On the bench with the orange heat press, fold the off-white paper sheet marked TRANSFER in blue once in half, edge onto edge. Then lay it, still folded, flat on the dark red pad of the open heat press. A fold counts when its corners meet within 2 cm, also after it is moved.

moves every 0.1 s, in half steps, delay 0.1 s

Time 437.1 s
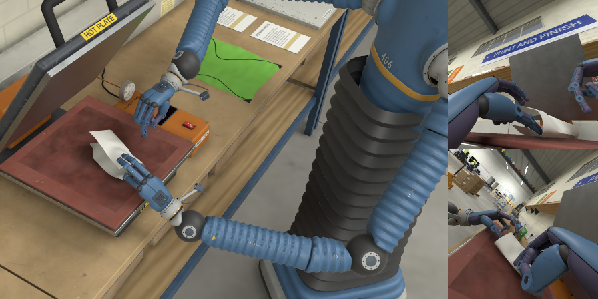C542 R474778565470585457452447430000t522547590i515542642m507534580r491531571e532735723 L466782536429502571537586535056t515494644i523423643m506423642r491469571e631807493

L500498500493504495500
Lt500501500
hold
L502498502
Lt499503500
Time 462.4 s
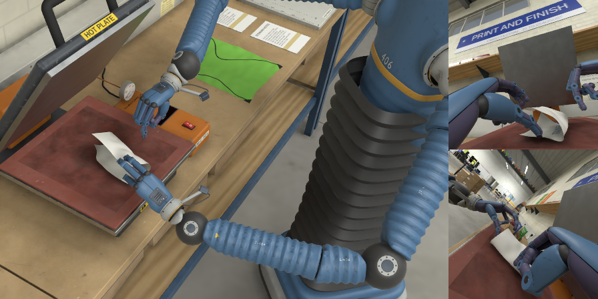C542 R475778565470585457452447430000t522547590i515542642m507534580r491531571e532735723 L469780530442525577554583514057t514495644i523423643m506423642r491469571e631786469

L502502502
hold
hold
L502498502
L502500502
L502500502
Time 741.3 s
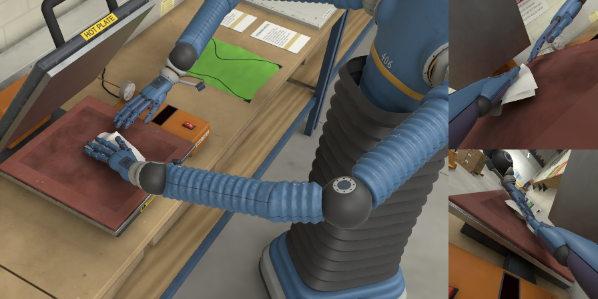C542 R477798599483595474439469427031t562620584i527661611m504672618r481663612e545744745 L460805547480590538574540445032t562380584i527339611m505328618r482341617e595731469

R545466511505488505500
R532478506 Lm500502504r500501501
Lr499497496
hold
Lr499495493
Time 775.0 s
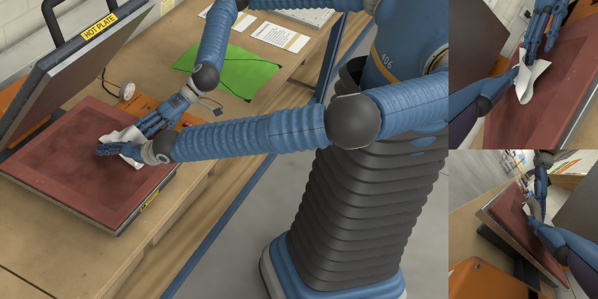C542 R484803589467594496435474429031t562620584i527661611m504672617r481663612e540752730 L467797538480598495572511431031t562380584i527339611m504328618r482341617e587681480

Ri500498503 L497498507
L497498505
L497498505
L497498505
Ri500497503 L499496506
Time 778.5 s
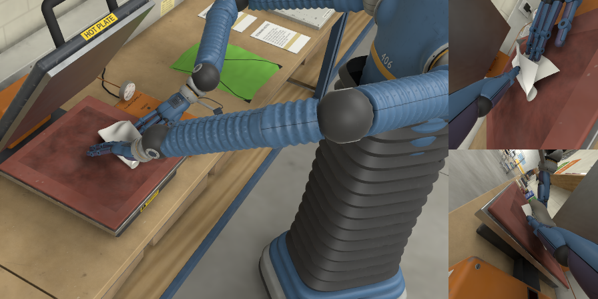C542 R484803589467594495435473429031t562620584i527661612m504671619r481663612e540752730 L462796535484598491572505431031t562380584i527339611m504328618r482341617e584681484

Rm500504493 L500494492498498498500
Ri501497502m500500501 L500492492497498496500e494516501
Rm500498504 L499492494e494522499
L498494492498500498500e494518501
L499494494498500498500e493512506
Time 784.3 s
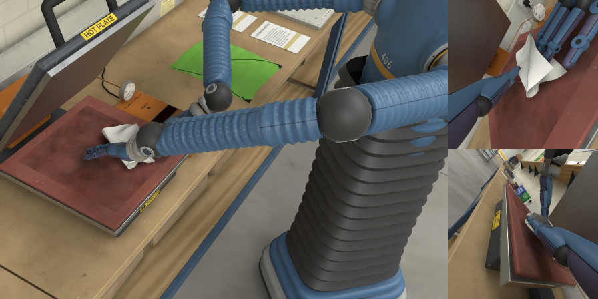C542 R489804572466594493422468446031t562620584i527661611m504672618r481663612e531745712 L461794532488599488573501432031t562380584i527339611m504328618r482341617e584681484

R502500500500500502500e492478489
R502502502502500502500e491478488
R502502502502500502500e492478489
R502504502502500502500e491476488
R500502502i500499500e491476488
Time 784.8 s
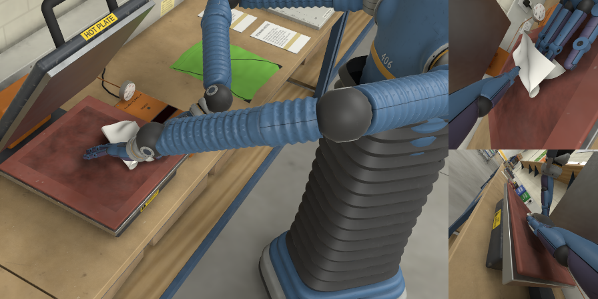C542 R489806572465593494423467446032t562620584i527662610m504673617r481663612e529739711 L461794532488599488573501432031t562380584i527339611m504328618r482341617e584681484

R500500502502500500500
Ri501498501
hold
Rm500498502
Ri501498503
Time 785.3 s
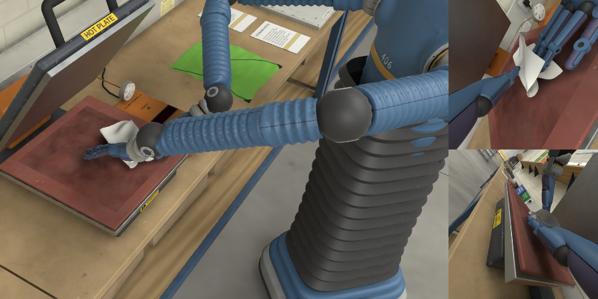C542 R489806572464593494423467446032t562620584i527662609m505673616r481663612e528737710 L461794532488599488573501432031t562380584i527339611m504328618r482341617e584681484

hold
Rm499498502 L502492498496504501500
L500488492492506500500
Ri501497503 L500486490492508500500
L500486490492510500500
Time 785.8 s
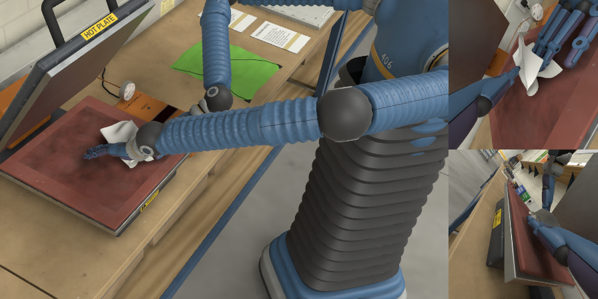C542 R489806572464593494423467446031t562620584i527661610m504672617r481663612e528737710 L461793531487598485571498430031t562380584i527339611m504328618r482341617e584680485

Ri501497503 L502486489492510500500
Rm500498502 L502484491492510500500
Ri501497504 L500486490492510500500
L500486490492510500500
L502490489492508502500
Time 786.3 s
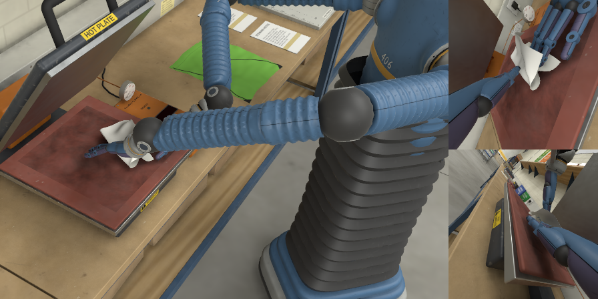C542 R489806572464593494423467446031t562620584i527661610m504672617r481663612e528737710 L461790528486597480565493424031t562380584i527339611m504328618r482341617e584680484

L506494491492508502500
L509498492492508502500
Rm499499502 L509500492494508501500
L511502492495508503500e503524487
L511502492495506503500e503528485
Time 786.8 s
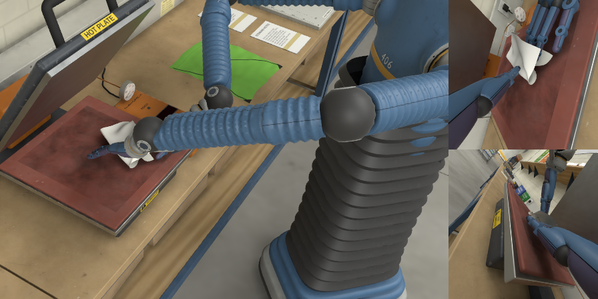C542 R489806572464593494423467446031t562620584i527661611m504672618r481663612e528737710 L461790525483595474558488419031t562380584i527339611m504328618r482341617e586681482

R502500500 L507500496498504500500e500524492
hold
L502496502500500500500
hold
hold
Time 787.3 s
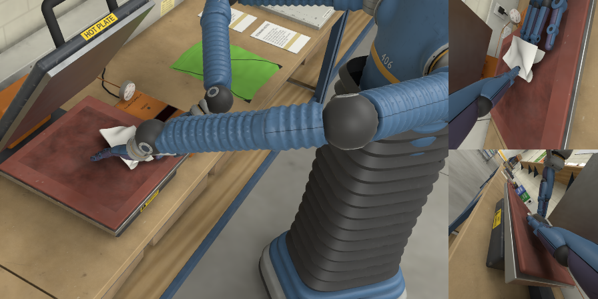C542 R489806572464593494423466446031t562620584i527661611m504672618r481663612e528737710 L462791524481594473556488418031t562380584i527339611m504328618r482341617e586682481

hold
L502498500
Rm500499501
L506496501500498500500
L511496502
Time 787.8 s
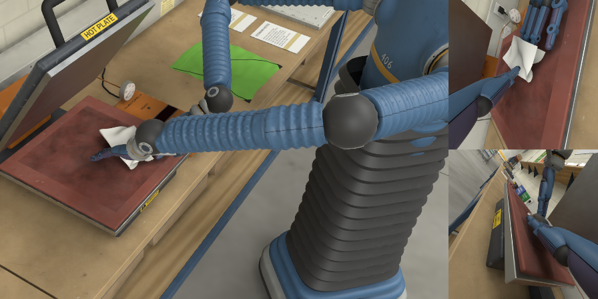C542 R489806572464593494423466446031t562620584i527661611m504672618r481663612e528737710 L463791524482594473557488418031t562380584i527339611m504328618r482341617e587681481

L513496503500496500500
L513496503502494498500
L513496505
Ri502496504 L515496503502496498500
L515496501
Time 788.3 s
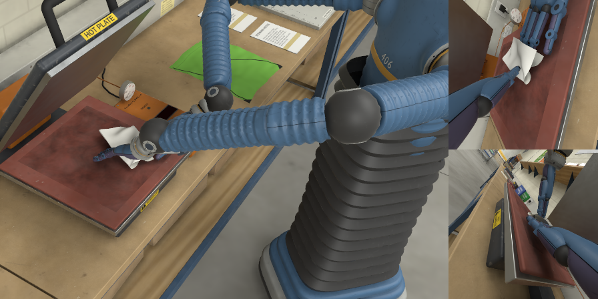C542 R489806572464593494423467446031t562620584i527661611m504672618r481663612e528737710 L466791524484595473559488421031t562380584i527339611m504328618r482341617e587678481

L513496501500494500500
L513498503500494500500
R502500502m499499501 L511496504502496498500
L509494504
L509496504502498498500
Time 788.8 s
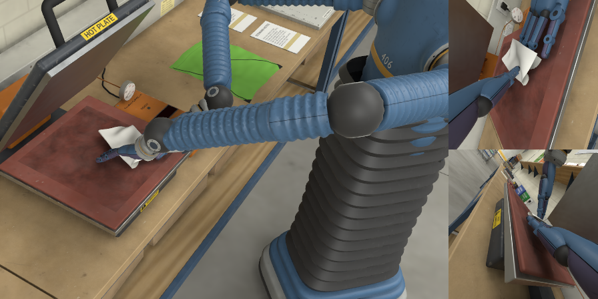C542 R489806572464593494423467446031t562620584i527661611m505672618r481663612e528737710 L468791525486595473562488423031t562380584i527339611m504328618r482341617e588675482

L509496504504496497500
L509496504i501500500
L507496505502500498500
L508496507502500498500
Rm499499501 L507496505504498497500
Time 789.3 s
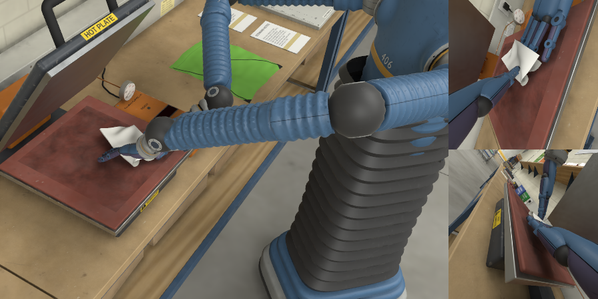C542 R489806572464593494423467446031t562620584i527661611m504672618r481663612e528737710 L470791526489596475564488424031t562380584i527339611m504328618r482341617e588675481

L507494505
L507496505504498499500
L507496505
L507496505504500497500
L507496505
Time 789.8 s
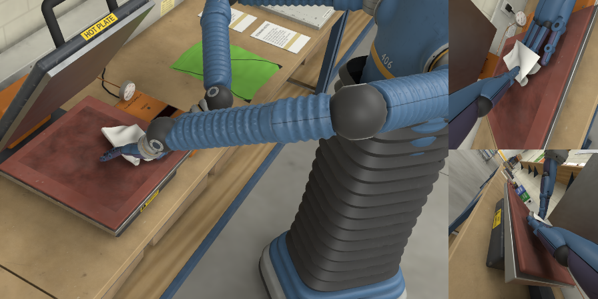C542 R489806572464593494423467446031t562620584i527661611m504672618r481663612e528737710 L472790527491597478564489424031t562380584i527339611m504328618r482341617e589676480

L507496505502500498500
L508494507502500500500
L508494507504500499500
L507496505
L507496503504500499500
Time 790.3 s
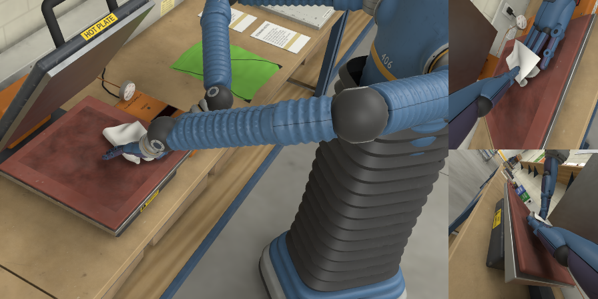C542 R489806572464593493423466446031t562620584i527661611m504672618r481663612e528737710 L473790528492598481564490424031t562380584i527339611m504328618r482341617e590676479

L505496505504500499500
L507496505504500497500
L507496505504500497500
Rm500500501 L507498505504500499500
L507498505504502499500
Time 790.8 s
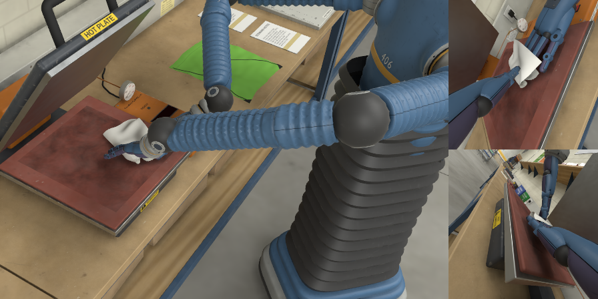C542 R489806572464593493423466446031t562620584i527661611m504672618r481663612e528737710 L474790530494599484564492424031t562380584i527339611m504328618r482341617e591678477

Ri501496505
Rm500500499
Rm500499500 L502496502500500500500
hold
Ri500497504 Li501500500
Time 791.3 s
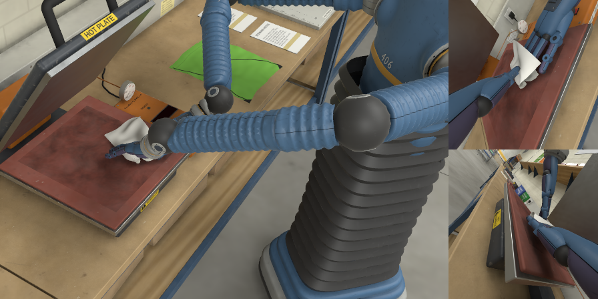C542 R489806572464593493423466446031t562620584i527661611m504672618r481663612e528737710 L475790530494599485564492423031t562380584i526339611m504328618r482341617e591679476

L500496500498500500500
Ri500496504 L500496498
Ri500493507 L498496498496500503500i501500500
Ri500494506 L498498498496500503500i501500500
Ri500497503 L498496498496500503500
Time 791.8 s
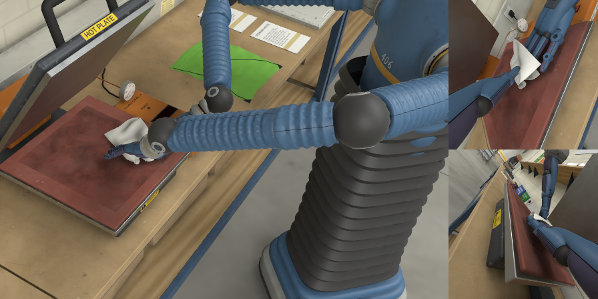C542 R489806572464593493423466446031t562620584i527661611m504672618r481663612e528737710 L474790529493598483564491424031t562380584i527339611m504328618r482341617e591678477

Ri500497504 L497496496496500501500
L497496496496500501500i499500500
Ri500496504m501500500 L497498496496500501500
Ri500494506 L497498496496500503500
Ri500495505 L497496496496500503500
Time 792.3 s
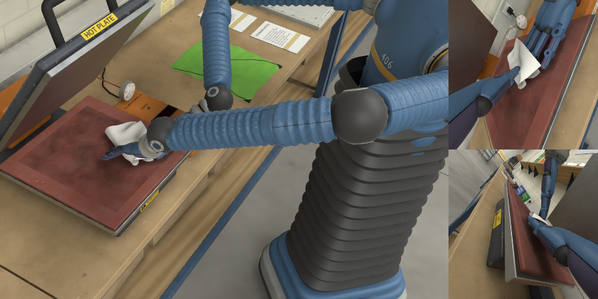C542 R489806572464593494423467446031t562620584i527661611m504672617r481663612e528737710 L473790528492598480564490424031t562380584i526339611m504328618r482341617e590677479

Ri500496504 L497496496i501500500
L497496496496500501500
L497498496
L498496498496502501500
L497498496
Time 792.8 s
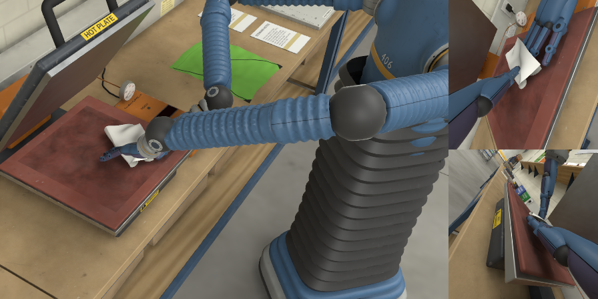C542 R489806572464593494423467446031t562620584i527661610m505672617r481663612e528737710 L471790527491597478564488424031t562380584i527339611m504328618r482341617e589676480

Rm499500501 L495496495498502502500
L495498495498502502500
L497496495
Ri501495505m500499501 L497496496498502500500
L495496495498502500500
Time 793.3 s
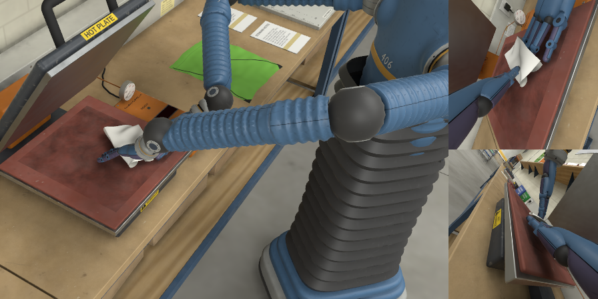C542 R489806572464593494423467446031t562620584i527661611m504673617r481663612e528737710 L469790525490597476563488423031t562380584i527339611m504328618r482341617e588677480

L493496497498502500500
Ri501495506 L493496495500502498500
L491494496502500498500
L491494494503500495500
L491492494505500495500
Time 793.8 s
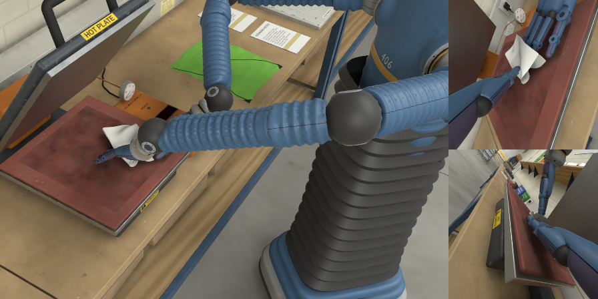C542 R489806572464593494423466446031t562620584i527661611m504672618r481663612e528737710 L467790524492597477562487423031t562380584i527339611m504328618r482341617e587680480

Ri500496505 L491492494505500495500
L495494497
hold
L502496502500500500500
Ri501495505
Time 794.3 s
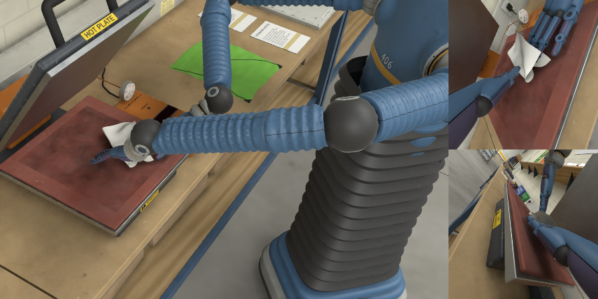C542 R489806572464593493423466446031t562620584i527661611m504672618r481663612e528737710 L465789523494598479562487422031t562380584i527339611m504328618r482341617e587683480

hold
Ri501495504
Ri500496504
hold
hold
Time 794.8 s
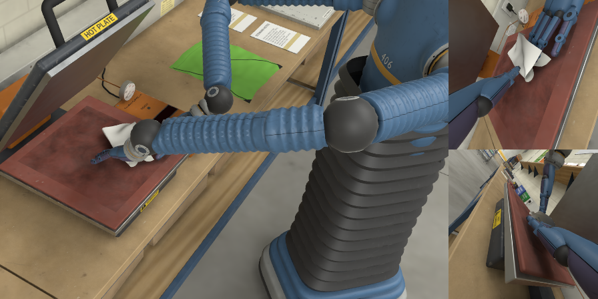C542 R489806572464593494423467446031t562620584i527661611m504672618r481663612e528737710 L465790523494598479562487422031t562380584i527339611m504328618r482341617e587683480

hold
Ri501496504
Rm500499500
hold
Ri501496505
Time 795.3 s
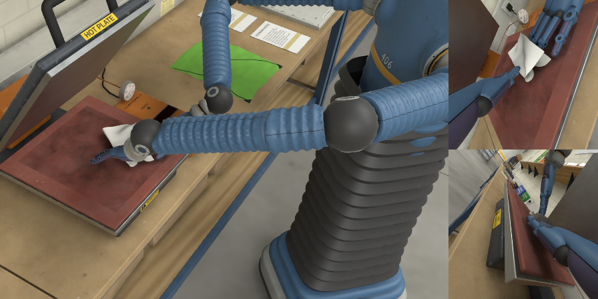C542 R489806572464593494423467446031t562620584i527661611m504672617r481663612e528737710 L465790523494598479562487422031t562380584i527339611m504328618r482341617e587683480

Ri500495505
Ri500496505m501500501
hold
hold
hold
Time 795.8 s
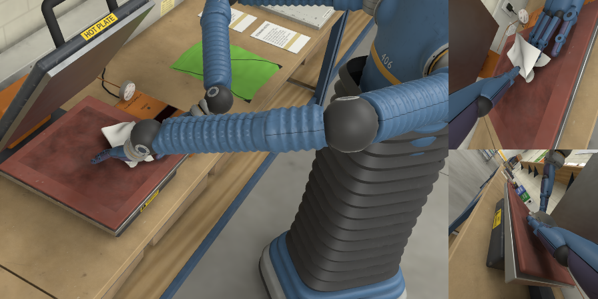C542 R489806572464593494423467446031t562620584i527661611m504672617r481663612e528737710 L465789523494598479562487422031t562380584i527339611m504328618r482341617e587683480

hold
Rm500499500
hold
hold
hold
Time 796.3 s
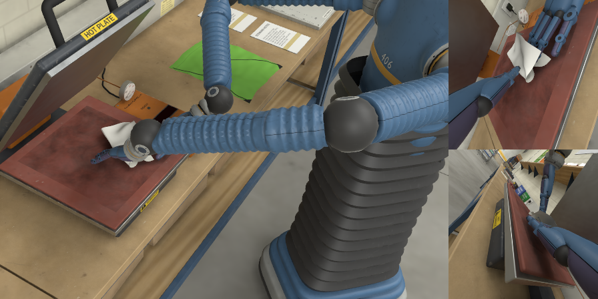C542 R489806572464593494423466446031t562620584i527661611m504672617r481663612e528737710 L465789523494598479562487422031t562380584i527339611m504328618r482341617e587683480

hold
R502496502m500501500
R503494504
R505490505502498498500i501496504
R505488505
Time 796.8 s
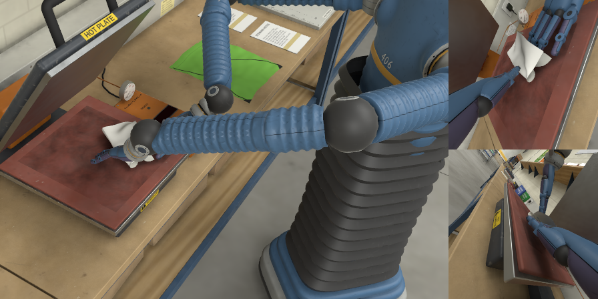C542 R490805573465593494423467445031t562620584i527659613m504673617r481663612e528736711 L465790523494598479562487422031t562380584i527339611m504328618r482341617e587683480

R508488507502498500500
R512488510502498500500i500499501
R515488511i500501499
R515488511500498500500i499503497
R515488513500496500500i499503496
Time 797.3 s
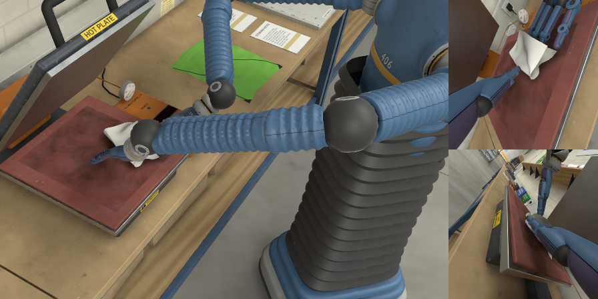C542 R492803575465593494424468444030t562620584i528658614m504673617r481663612e529734714 L465790523494598479562487422031t562380584i527339611m504328618r482341617e587683480

R518488517
R521488520500498500500i500501499
R525488521500498500500
R527488523500496500500
R526488525
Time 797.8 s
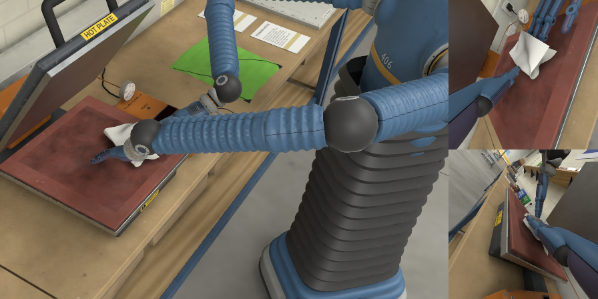C542 R498800580465593493426467442031t562620584i527661611m504673617r481663612e531733720 L465790523494598479562487422031t562380584i527339611m504328618r482341617e587683480

R526486525502496498500
R524482528
R521470530505496495500 L502496500
R515462534509496492500
R511456534510496490500
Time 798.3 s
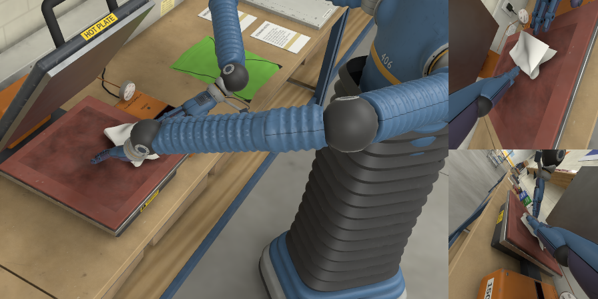C542 R503795588469595495427472438031t562620584i527661611m504673617r481663612e532728728 L465789523494598479562487422031t562380584i527339611m504328618r482341617e587683480

R507452531510496488500
R496448529514498487500
R485442526515502485500
R481440524515504485500
R482442522515504485500
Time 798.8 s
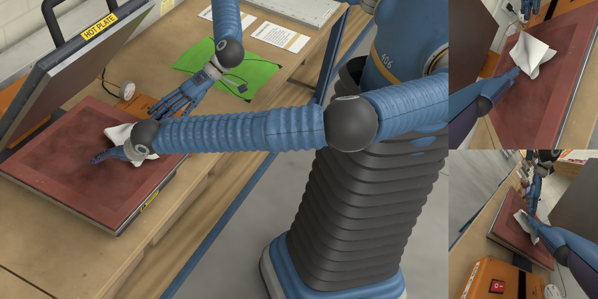C542 R502782596481598506424489436031t562620584i527661611m504673617r481663612e533714732 L465789523494598479562487422031t562380584i527339611m504328618r482341617e587683480

R489462515
hold
hold
hold
R495486477507514496500e479484449 Le493514504
R486476454514528491500
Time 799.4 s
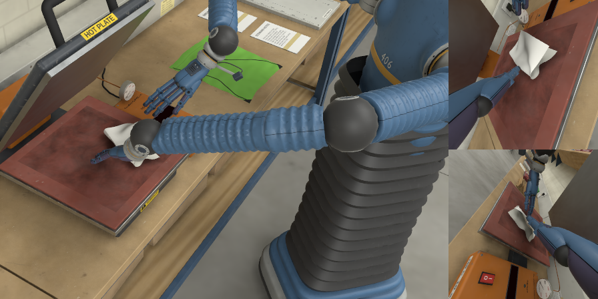C542 R500777598485598510423495437031t562620584i527661611m504673617r481663612e531709728 L465789523494598479562487422031t562380584i527339611m504328618r482341617e587683479

R483470440518534490500
R484474442518534490500
R485470446516534490500
R485470448516532490500
R485472448518532490500
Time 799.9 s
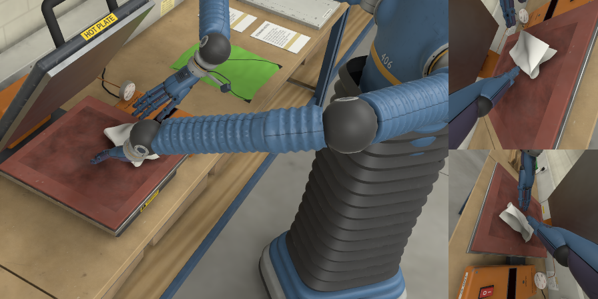C542 R496771585502596527407512464031t562620584i527661611m504673617r481663612e524701700 L465790523494598479562487422031t562380584i527339611m504328618r482341617e587683479

R484474452516530490500
R490482471509520496500
hold
hold
L501494506
